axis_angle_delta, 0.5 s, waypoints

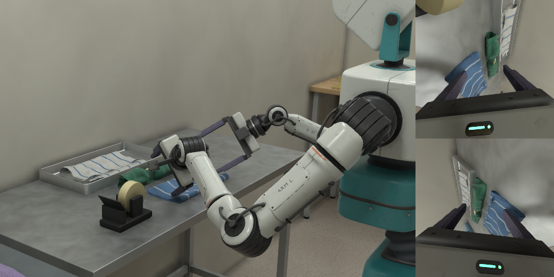R 644 -108 885, 68 50 -53, -62 0 -79, 109. L 641 88 885, 68 -51 -53, 61 -1 79, 110. Base. Camera -306 1331 1446, 52 -80 -28, -83 -55 3

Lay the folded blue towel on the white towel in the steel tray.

right position: -0.9 0.0 -0.2; rotation: -0.23 0.97 -0.03 0.2; gripper: 11.0
left position: -0.9 0.0 -0.2; rotation: 0.15 0.98 0.14 0.2; gripper: 11.0
